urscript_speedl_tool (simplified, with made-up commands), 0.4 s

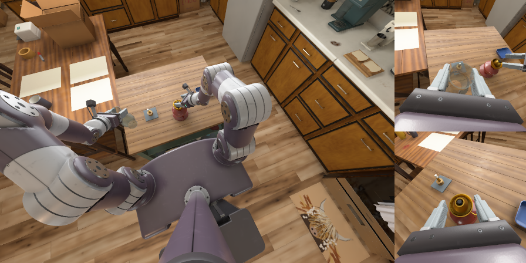R -114 734 501, -66 65 37, 49 1 87, 64. L -394 587 336, 5 62 79, 100 -1 -5, 50. Base. Camera 924, 0 93 36, 100 0 0

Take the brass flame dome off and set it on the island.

right: speedl(in_tool([-0.010, -0.007, 0.059, -0.03, 0.01, 0.00]), a=5)
right: rq_move(95)
left: speedl(in_tool([0.000, 0.000, 0.000, 0.00, 0.00, 0.00]), a=5)
left: rq_move(134)
set_base([0.000, 0.000, 0.000])
